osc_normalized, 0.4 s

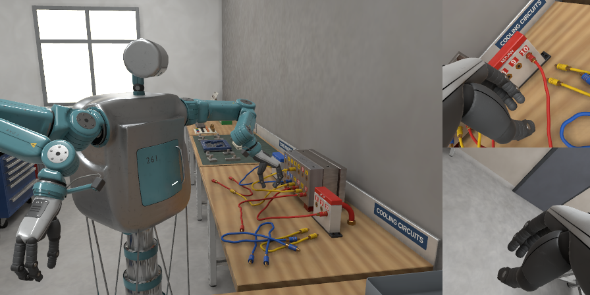R 273 -505 238, 0 0 -100, 34 -94 0, 27, tips 15 26 124, 21 68 125, 4 68 125. L 369 334 181, 0 0 -100, -80 -60 0, 27, tips 15 -26 124, 21 -68 125, 4 -68 125. Base. Camera 901 -821 622, -53 82 -23, 84 54 -1

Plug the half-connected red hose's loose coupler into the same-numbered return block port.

[0.000, 0.000, 0.000, 0.000, 0.000, 0.000, 0.43, 0.000, 0.000, 0.000, 0.000, 0.000, 0.000, 0.000, 0.000, 0.000, -0.154, -0.093, -0.355, -0.029, -0.025, -0.066, 0.43, 0.000, 0.000, 0.000, 0.000, 0.000, 0.000, 0.000, 0.000, 0.000, 0.000, 0.000, 0.000]
